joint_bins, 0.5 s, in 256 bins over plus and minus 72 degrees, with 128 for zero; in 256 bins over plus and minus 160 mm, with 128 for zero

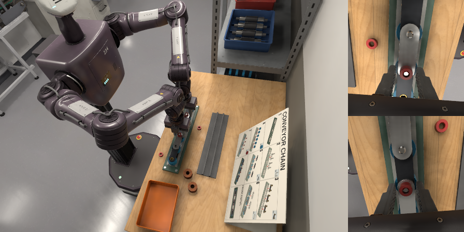R joints 98 21 -114 99 -68 4 77, 450 -65 70, 0 0 -100, 100 1 0, 34. L joints 98 20 -114 99 -68 4 78, 450 60 71, 0 0 -100, -100 -1 0, 34. Torso joints 798. Base. Camera 692 -546 944, -28 53 -80, 94 31 -12

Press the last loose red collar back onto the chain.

132 135 130 137 125 129 130 78 133 127 129 127 126 133 128 78 128 128 128 128
